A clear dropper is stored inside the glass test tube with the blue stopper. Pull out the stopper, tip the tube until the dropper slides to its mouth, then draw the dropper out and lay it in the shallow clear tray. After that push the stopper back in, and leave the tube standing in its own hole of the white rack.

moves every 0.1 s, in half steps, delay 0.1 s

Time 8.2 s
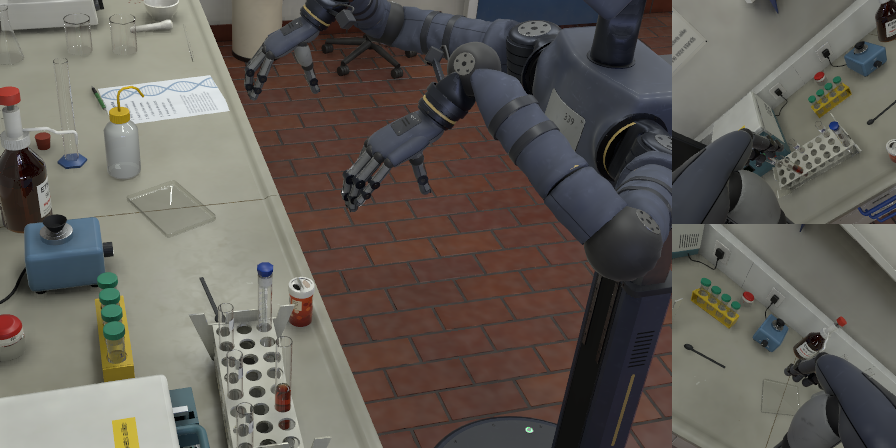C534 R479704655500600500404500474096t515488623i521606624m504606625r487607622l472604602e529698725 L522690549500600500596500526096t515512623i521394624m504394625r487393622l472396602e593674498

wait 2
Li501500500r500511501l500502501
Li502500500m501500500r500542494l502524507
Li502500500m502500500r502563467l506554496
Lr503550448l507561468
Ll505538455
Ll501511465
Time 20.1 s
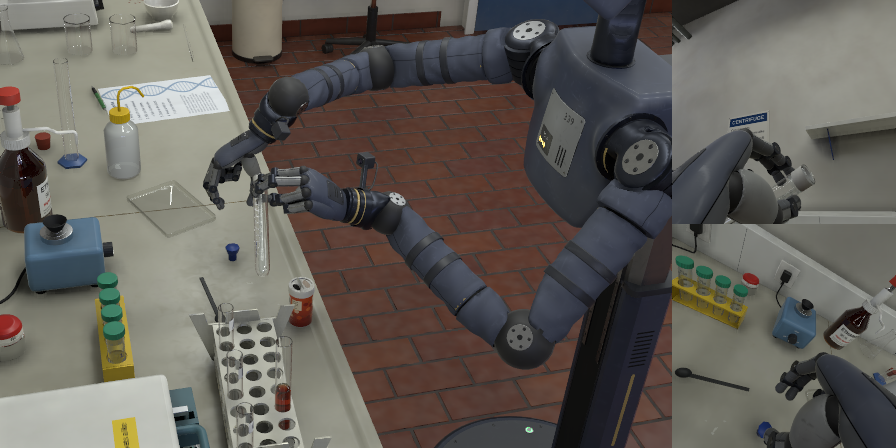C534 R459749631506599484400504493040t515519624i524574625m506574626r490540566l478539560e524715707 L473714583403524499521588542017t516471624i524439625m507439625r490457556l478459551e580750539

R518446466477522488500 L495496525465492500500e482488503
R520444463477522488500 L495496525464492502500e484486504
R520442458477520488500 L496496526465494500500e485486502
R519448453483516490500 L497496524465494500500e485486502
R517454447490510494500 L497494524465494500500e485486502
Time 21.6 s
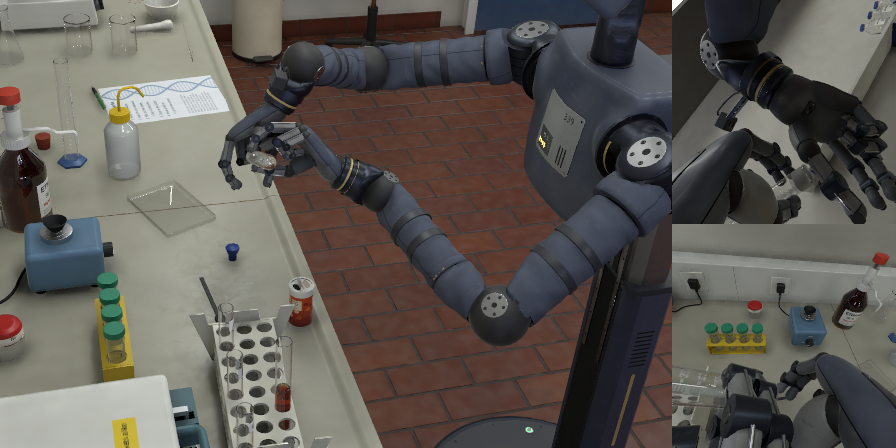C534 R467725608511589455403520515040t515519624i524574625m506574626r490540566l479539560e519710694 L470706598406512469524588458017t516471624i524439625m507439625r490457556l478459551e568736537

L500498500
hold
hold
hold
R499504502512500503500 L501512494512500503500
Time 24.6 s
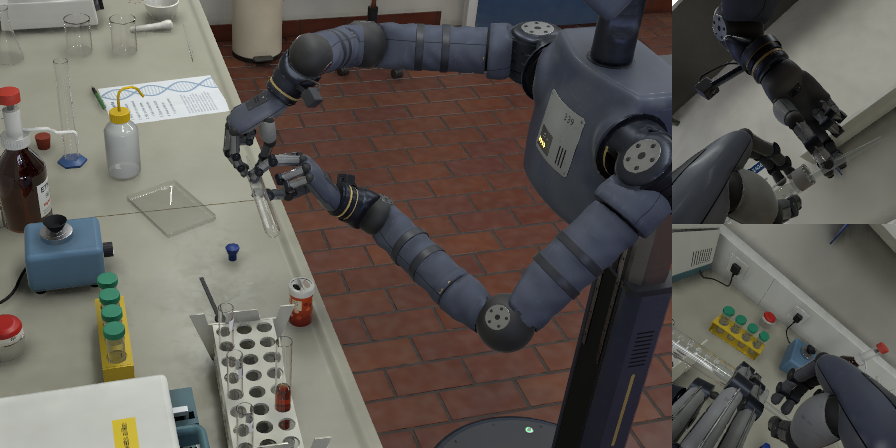C534 R467718609500600500403500477008t515533624i524557626m506554626r490540566l479539560e516694689 L471718595404514475514599502017t516471624i524439625m507439625r490457556l478459551e573748546

Rt500502499i499499499m500498499
Rt500506498i499498499m500497498r500500499l500500499
Rt501510496i499497498m500495497r500500497l501500497
Rt501512496i499496498
Ri499495498m500494497r500500497l501501497
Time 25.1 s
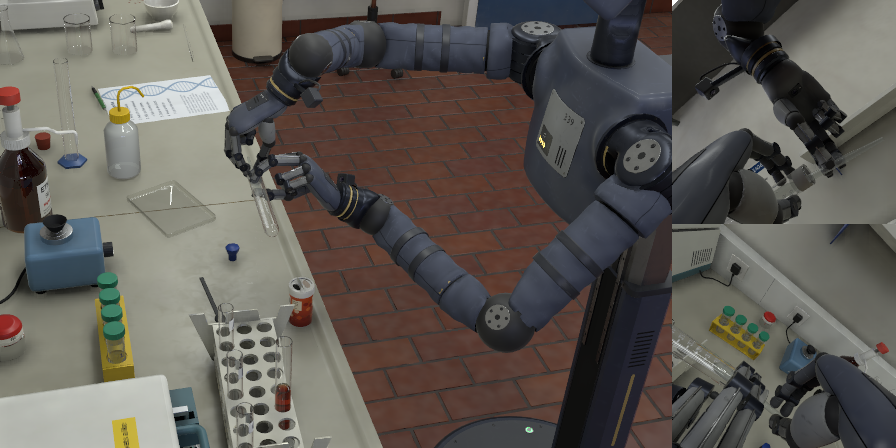C534 R467719609500600500403500477004t515535624i524554625m506552625r490540565l478539559e516694689 L471718595404514475514599502017t516471624i524439625m507439625r490457556l478459551e573748546

R499500502r500500497l501501497
R497498512
R494494526r500500497l500500498
R492494542
R488496551r500501497l500500498
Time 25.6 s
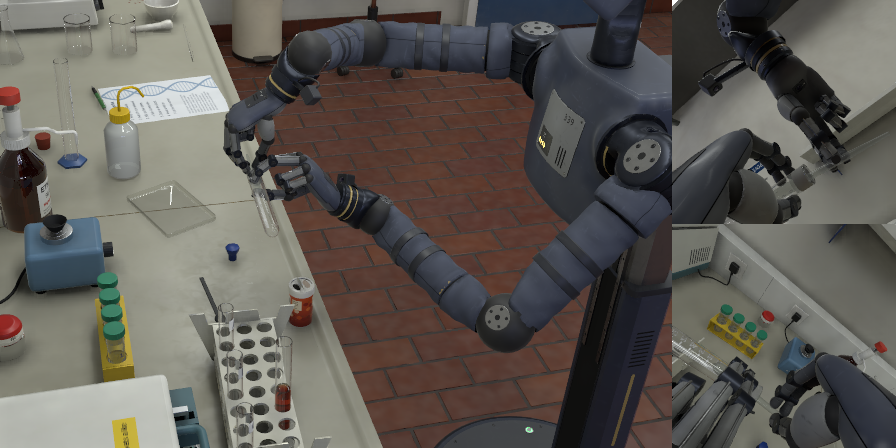C534 R466718612500600500403500477002t515536624i524553625m507552625r490540560l479540554e516694691 L471718595404514475514599502017t516471624i524439625m507439625r490457556l478459551e573748546

R487498557
R486498559
R487498557i499496499r499501499l500501499
R488498556
R488500551
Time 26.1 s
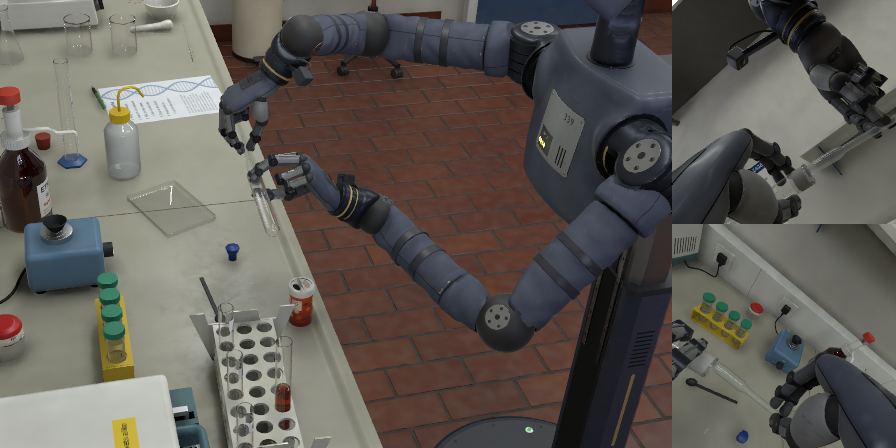C534 R462717628500600500403500477002t516536624i524553625m507551625r490541557l479540552e519695703 L471718595404514475514599502017t516471624i524439625m507439625r490457556l478459551e573748546

R489500542r500501499l500501499
R496500523
R499500506
hold
hold
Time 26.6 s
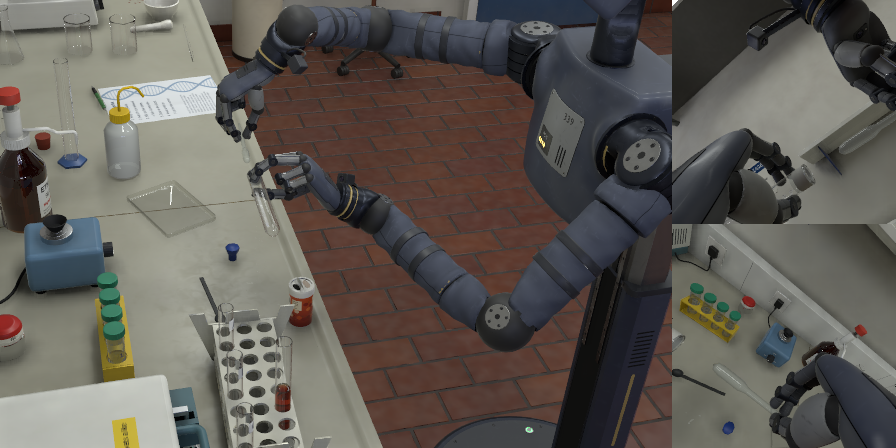C534 R460717637500600500403500477002t516536624i524553625m507551625r490542556l478542551e521695710 L471718595404514475514599502017t516471624i524439625m507439625r490457556l478459551e573748546

R491506511 L502500489514504499500
R481512524501500503500 L503498479531508500500e511504490
R473520533501500505500e507518516 L505500473535510500500e513504487
R467526541501500505500 L505500473535508500500
R462530545501502505500 L505500473533508499500
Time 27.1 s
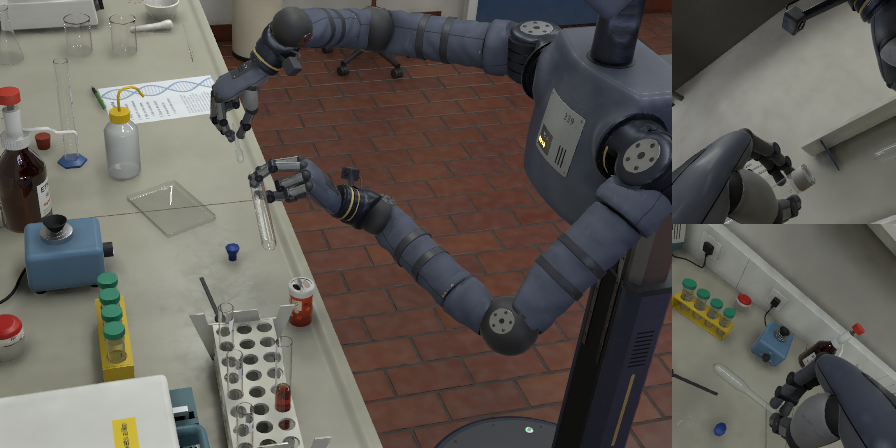C534 R456720641498600500403498477002t516536624i524553625m507551625r490542556l478542551e522697712 L472718592403518483514597519017t516471624i524439625m507439625r490457556l478459551e575749545

R458530547500502507500 L506500474533508499500
R457530549500500507500 L506500474535508500500
R459530550500500507500 L505498473535508500500
R459530550501502505500 L505500473533510499500
R460532548501502505500 L506502474533510499500e515506486
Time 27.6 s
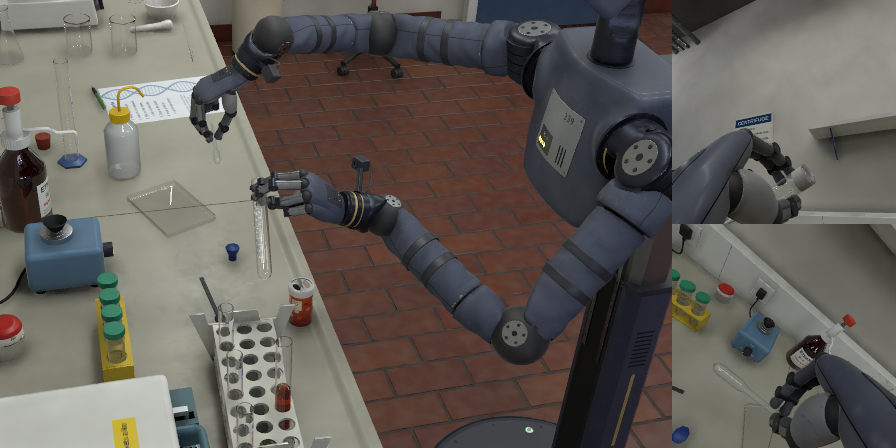C534 R445729654493600501403493478002t516536624i524553625m507551625r490542556l478542551e525701717 L473718585402522498518586549017t516471624i524439625m507439625r490457556l478459551e580752543

R459534545500500507500 L505502473535508500500e514504488
R461538546502500508500 L505500473535508500500
R462540545502502508500 L505500473533508499500
R464544541500502507500t500506498i500499499m499496498r500500501l500500501 L505500473533508499500
R468548539501500505500 L505502473535508500500
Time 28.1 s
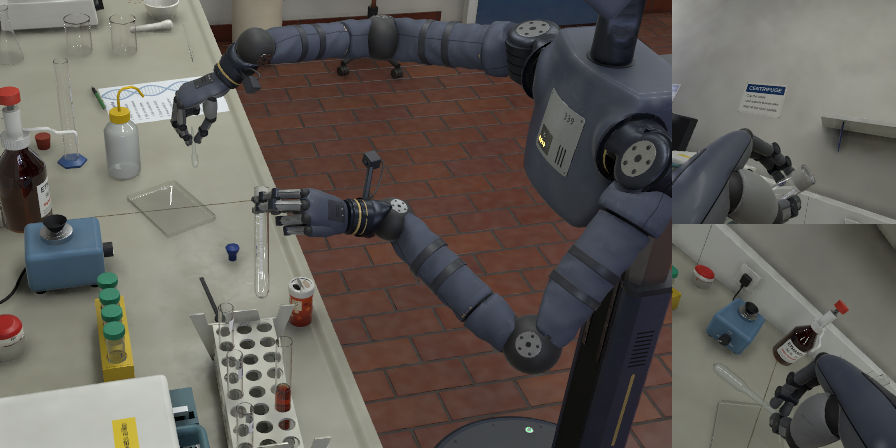C534 R433739667487599503403488478002t516536624i524553625m507551625r490542556l478542551e527704719 L474718578403520514524565572017t516471624i524439625m507439625r490457556l478459551e584754540

R470554535501500505500r500500502l501499502 L505502473534508502500e516506489
R472556532500502507500 L505502473532510501500
R475560530500502507500 L505500473533510499500
R477562526501500505500t500506499m499496499r500500501l500500501 L506500474535508500500
R481564524501500505500 L505502475535508500500
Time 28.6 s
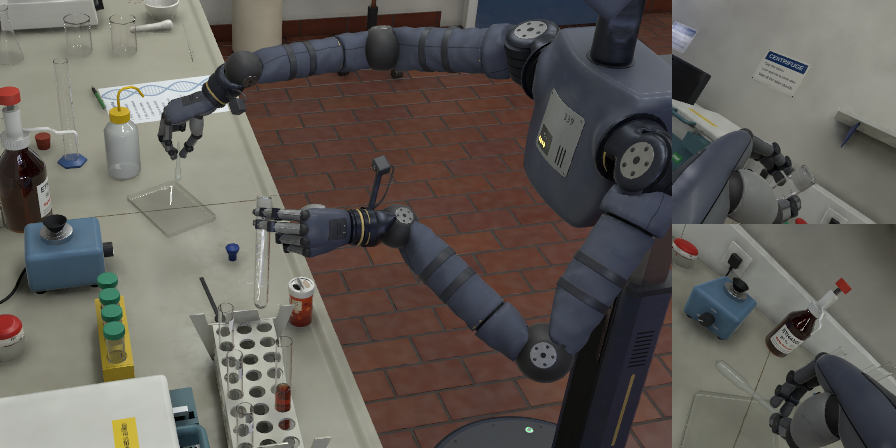C534 R424754677482598503404483479002t516536624i524554625m506551625r490542558l479541553e528710718 L475718571405514528531539587017t515471624i524439625m507439625r490457556l478459551e589756537

R483558520 L504502474533508499500e514502488
R485550517501500503500 L505502473533508499500e515500483
R490538513502502504500t500507498i499497500m500496498 L505504473535510500500e517502487
R496526507 L505502475532510501500e515502490
R498512503499500502500 L504500486519504500500e509500493
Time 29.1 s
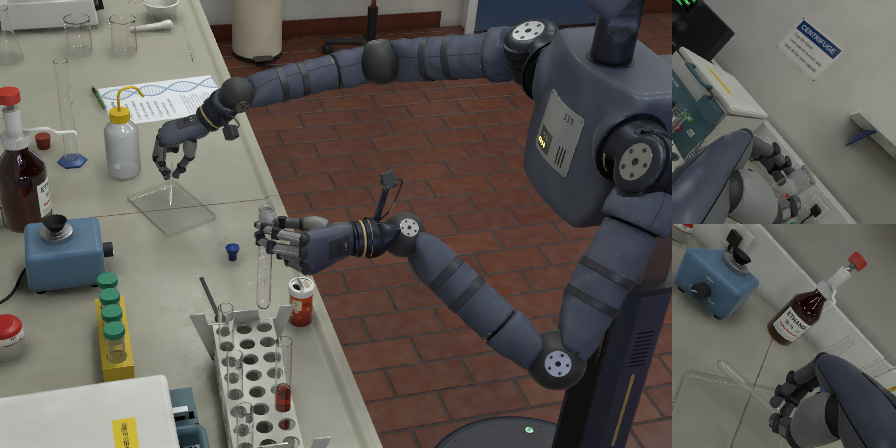C534 R420769683479598505404480479002t515536624i524554625m506551626r490542559l478541554e527716715 L477719564408503539539508592017t515471624i524440625m507439625r490457556l478459551e593757535

R499504502499500502500 Le501500498
L500500500
L500500500500500500500
L500502500
R500506500 L500516500501500498500
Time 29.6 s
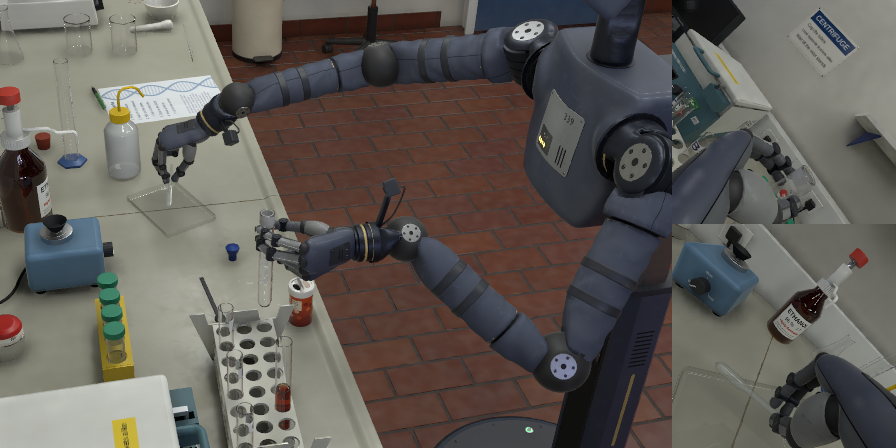C534 R419771683478597505404479479002t515536624i524553626m506551626r490542559l478541554e527716714 L477719562409500541541500591017t515471624i524440625m507439625r490457556l478459551e594757534

R500516500t500508498i500496499m500495498 L498532499
R500526500 L498540499501500498500
R500530500500498500500 L500540500
R500530500t500505499i499497499 L500540500501500498500
R500528500t500506498i499496498m500498498l501500499 L500536500e513508505
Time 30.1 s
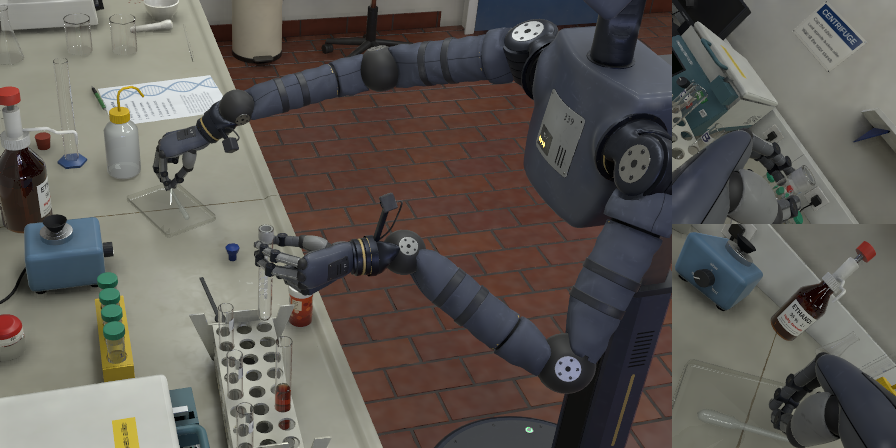C534 R419776683478597505404479479000t516540623i524551625m506548625r490542559l478541554e527718712 L477727562409501541541499591017t515471624i524440625m507439625r490457556l478459551e598760536

R500520500t500508497m500497498r500500499 L500528500
R500508500t501509497i499496498r500501498l500500498 L500512500
Rr500501498l500501498 Lt503484495
Rt500506498i499497499r500501498
R501500498t500503499i499499500m499499499l500500499 L502504501
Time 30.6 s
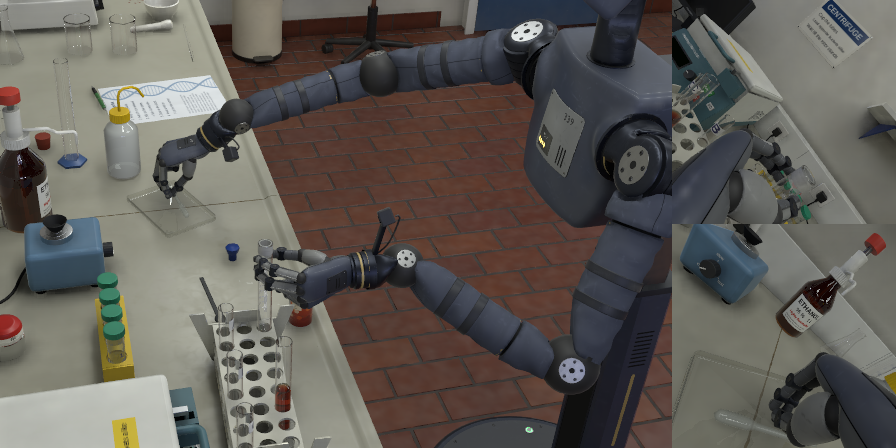C534 R419780683478597505405479479000t516542623i524550625m507549624r490543557l478541552e527720710 L477733562409501541541498591017t515471624i524440625m507439625r490457556l478459551e600761538

R506498494499498497500t500497500i501505501m500506500r500499502l501499502 L502518501
R512498488500496493500t499488501i501511501m500514501r500498506l501497504 L502532501
R513496487501496491500t499485501i500514500m501518501r500498508l501498507 L502542501
R515498483501496491500t500487501i500513500m500514501 L500544500e518520532
R519498479500496488500i499509500r500499504 L500542500e520520537
